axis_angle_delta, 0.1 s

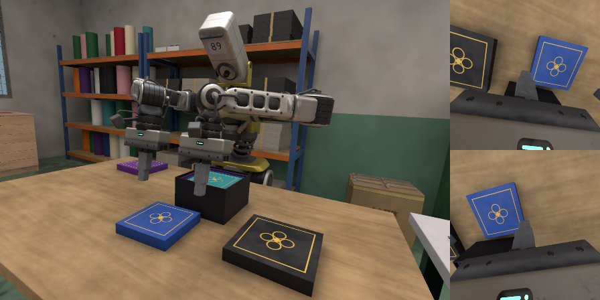R 557 13 910, 16 1 -99, 6 -100 0, 0. L 549 187 909, 16 1 -99, 6 -100 0, 0. Base. Camera 949 459 1097, -87 -46 -19, -48 88 5

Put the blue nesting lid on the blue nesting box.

right position: 2.3 -0.5 -2.8; rotation: -0.05 0.81 0.58 0.6
left position: 1.9 -0.4 -2.9; rotation: -0.03 0.82 0.57 0.9
base: 0.0 0.0 0.0
